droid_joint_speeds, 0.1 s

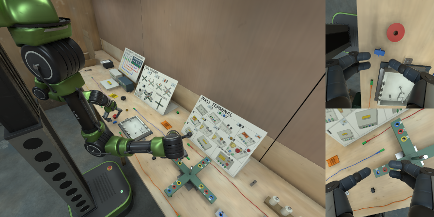R joints 52 2 109 60 -110 71, 444 -459 150, 47 1 -88, -31 -93 -18, 35, tips 0 -27 129, 12 26 131, -12 26 131. L joints -46 -30 125 -32 -67 -127, 288 87 40, 2 0 -100, 100 3 2, 36, tips 0 27 129, 12 -26 130, -12 -26 131. Torso joints 695. Base. Camera 64 -772 780, 49 62 -61, 79 -61 2

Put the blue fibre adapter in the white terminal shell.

[0.00, 0.00, 0.00, 0.00, 0.00, 0.00, 0.72, 0.000, 0.000, 0.000, 0.000, 0.000, 0.000, 0.000, 0.000, 0.000, 0.16, -0.05, -0.15, 0.23, 0.47, -0.46, 0.72, 0.000, 0.000, 0.000, 0.000, 0.000, 0.000, 0.000, 0.000, 0.000, 0.000, 0.000, 0.000, 0.00]
